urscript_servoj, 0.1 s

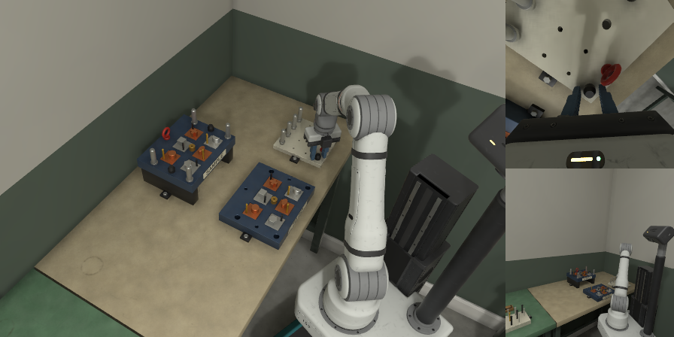R joints 123 26 105 0 48 -10, -222 -432 34, -1 0 -100, -92 39 1, 31. Torso joints 422. Base. Camera 651 253 1142, -44 -51 -74, -79 61 4
servoj([2.1464, 0.4622, 1.8293, -0.0081, 0.8458, -0.1737])
rq_move(183)
set_torso([0.422])
set_base([0.000, 0.000, 0.0000])

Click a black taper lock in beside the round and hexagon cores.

rq_move(253)
set_base([0.000, 0.000, 0.0003])
